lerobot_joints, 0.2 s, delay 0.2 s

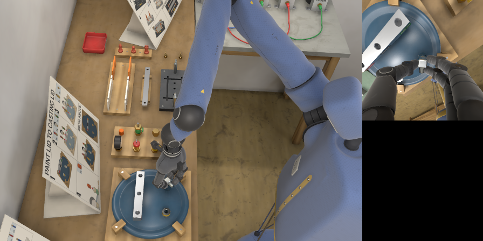R joints 131 16 -115 124 -58 25 -39, 567 34 89, 0 0 -100, -56 -83 0, 14, tips 0 -20 177, 15 18 178, -15 15 177. Torso joints 499. Base. Camera 467 826 1389, 6 -63 -77, -98 -19 7
{"j1.pos": 130.7, "j2.pos": 16.1, "j3.pos": -115.3, "j4.pos": 123.9, "j5.pos": -57.8, "j6.pos": 25.1, "j7.pos": -39.3, "grip.pos": 9, "thumb_x.pos": 0.0, "thumb_y.pos": -20.1, "thumb_z.pos": 176.5, "index_x.pos": 15.2, "index_y.pos": 18.1, "index_z.pos": 178.1, "middle_x.pos": -15.2, "middle_y.pos": 14.7, "middle_z.pos": 177.1, "t1.pos": 498.7, "forward.pos": 0.0, "left.pos": 0.0, "turn_left.pos": 0.0}

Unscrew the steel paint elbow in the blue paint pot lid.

{"j1.pos": 133.1, "j2.pos": 15.6, "j3.pos": -118.3, "j4.pos": 124.6, "j5.pos": -54.1, "j6.pos": 25.4, "j7.pos": -83.4, "grip.pos": 0, "thumb_x.pos": 0.0, "thumb_y.pos": 9.7, "thumb_z.pos": 161.8, "index_x.pos": 15.2, "index_y.pos": -6.2, "index_z.pos": 167.4, "middle_x.pos": -15.2, "middle_y.pos": -5.5, "middle_z.pos": 167.7, "t1.pos": 499.5, "forward.pos": 0.0, "left.pos": -0.1, "turn_left.pos": 0.0}
